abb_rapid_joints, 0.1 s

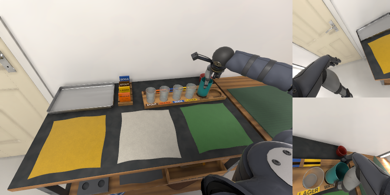R joints 76 92 -78 103 55 -74 71, 462 -591 104, 0 0 -100, 58 -81 0, 52, tips 15 13 124, 24 80 126, 6 80 125, -10 42 56, -22 41 51. L joints 36 68 0 118 70 -99 26, 465 396 226, 0 0 -100, -100 0 0, 96, tips 15 12 123, 21 -106 124, 4 -106 125, -13 -107 122, -28 -104 102. Torso joints 606. Base. Head -29 43. Camera 123 -40 523, 64 -35 -68, -48 -88 0
T_ROB_R: MoveAbsJ [76.0,91.7,-77.6,102.9,55.3,-74.1,71.1], vmax, fine, tool0;
T_ROB_R: g_MoveTo 51.7;
T_ROB_R: Set_thumb [14.7,13.2,124.5];
T_ROB_R: Set_index [23.9,79.9,125.6];
T_ROB_R: Set_middle [6.4,79.8,125.1];
T_ROB_R: Set_ring [-10.3,42.1,56.5];
T_ROB_R: Set_little [-21.7,41.4,50.9];
T_ROB_L: MoveAbsJ [35.8,67.7,-0.1,118.2,69.6,-99.2,26.3], vmax, fine, tool0;
T_ROB_L: g_MoveTo 96.0;
T_ROB_L: Set_thumb [15.0,12.0,123.1];
T_ROB_L: Set_index [21.1,-105.7,124.2];
T_ROB_L: Set_middle [4.0,-106.2,125.3];
T_ROB_L: Set_ring [-12.6,-106.9,121.5];
T_ROB_L: Set_little [-28.2,-104.4,102.2];
Set_torso [605.9];
Set_base [0.0,0.0,0.0];
Set_head [-28.7,43.1];

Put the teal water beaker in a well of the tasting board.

T_ROB_R: MoveAbsJ [75.8,91.8,-77.8,103.2,55.1,-73.9,71.5], vmax, fine, tool0;
T_ROB_R: g_MoveTo 37.1;
T_ROB_R: Set_thumb [15.4,24.2,123.0];
T_ROB_R: Set_index [22.7,73.7,124.5];
T_ROB_R: Set_middle [6.3,74.5,124.2];
T_ROB_R: Set_ring [-10.5,42.3,56.4];
T_ROB_R: Set_little [-21.3,41.5,50.7];
Set_head [-28.6,43.1];
